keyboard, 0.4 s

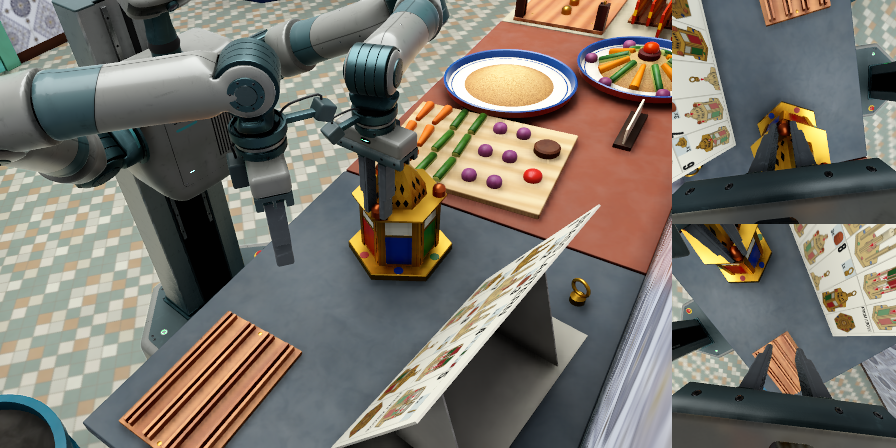R -122 554 577, 0 100 0, 23 0 -97, 42. L 22 643 747, 0 100 0, -75 0 66, 22. Base. Camera 794, -5 67 74, 100 8 0

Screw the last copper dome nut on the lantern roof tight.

L> w1 e13 x6
